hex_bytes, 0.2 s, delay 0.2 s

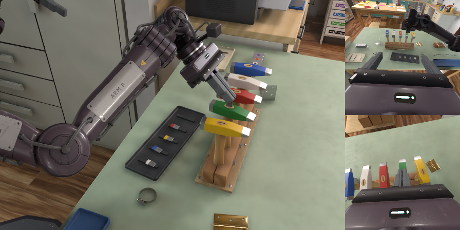R 117 508 677, 63 70 -34, -48 0 -88, 2. L -258 371 915, 83 38 -42, -45 0 -89, 110. Camera 716, -2 64 77, 100 3 0

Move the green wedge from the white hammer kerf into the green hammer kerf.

7D37FB825800800800FF5800800800800800800000
